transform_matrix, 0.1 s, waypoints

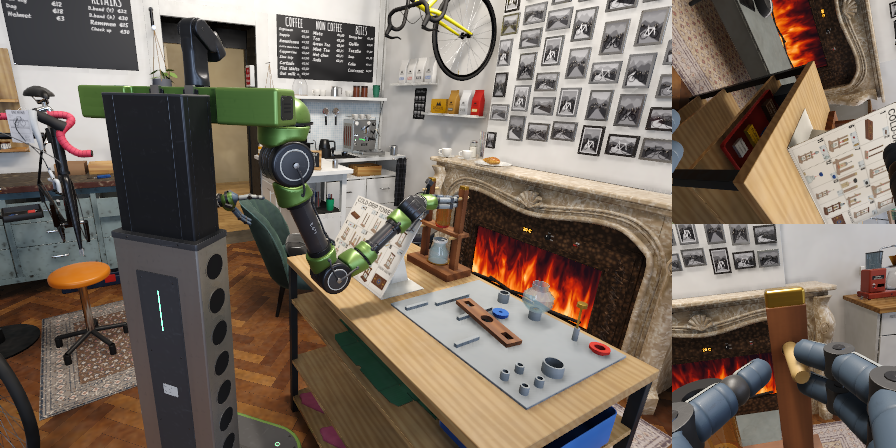R 610 -635 319, 67 -75 0, -75 -67 -1, 15, tips 0 -17 145, 12 15 147, -12 16 146. L 610 196 183, 57 -72 -40, -10 -54 84, 126, tips 0 75 145, 12 -74 147, -12 -74 147. Base. Camera -833 -670 657, 90 30 -31, 32 -95 2
right matrix: -0.009 -0.746 0.666 0.610 -0.004 -0.666 -0.746 -0.635 1.000 -0.010 0.003 0.319; gripper: 0.015; thumb: 0.000 -0.017 0.145; index: 0.012 0.015 0.147; middle: -0.012 0.016 0.146
left matrix: 0.818 -0.096 0.567 0.610 0.437 -0.536 -0.722 0.196 0.373 0.839 -0.397 0.183; gripper: 0.126; thumb: 0.000 0.075 0.145; index: 0.012 -0.074 0.147; middle: -0.012 -0.074 0.147
base: 0.000 0.000 0.000

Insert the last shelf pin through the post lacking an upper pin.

right matrix: -0.017 -0.748 0.664 0.606 0.009 -0.664 -0.748 -0.632 1.000 -0.007 0.018 0.319; gripper: 0.027; thumb: 0.000 -0.022 0.145; index: 0.012 0.022 0.147; middle: -0.012 0.022 0.146
left matrix: 0.817 -0.098 0.568 0.609 0.437 -0.538 -0.721 0.195 0.376 0.837 -0.397 0.183
